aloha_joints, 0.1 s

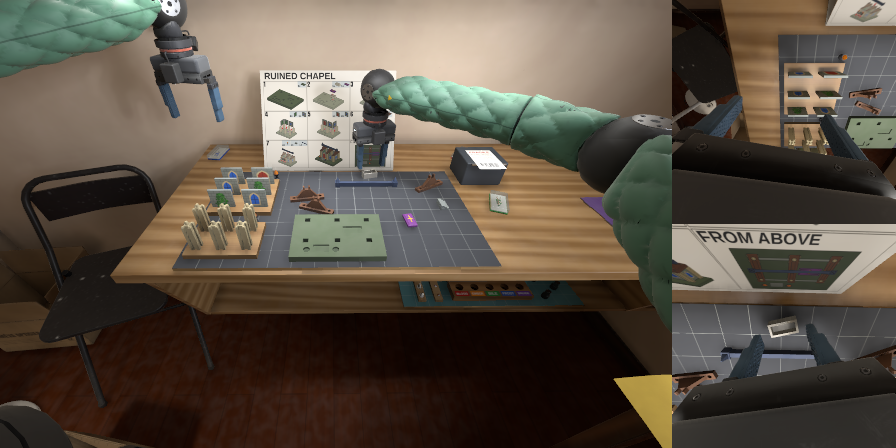R joints 93 13 -92 72 -87 89 -149, 906 87 57, 0 0 -100, 46 -89 0, 60. L joints 121 67 -108 100 103 -99 32, 733 499 229, 0 0 -100, 0 -100 0, 110. Torso joints 514. Camera 146 25 462, 74 17 -65, 22 -98 0
[2.116, 1.166, -1.882, 1.744, 1.803, -1.720, 0.563, 1.00, 1.628, 0.223, -1.602, 1.251, -1.519, 1.559, -2.598, 0.54, 0.514]

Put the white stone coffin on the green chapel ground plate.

[2.116, 1.166, -1.882, 1.744, 1.803, -1.720, 0.563, 1.00, 1.625, 0.222, -1.603, 1.249, -1.521, 1.555, -2.599, 0.54, 0.514]
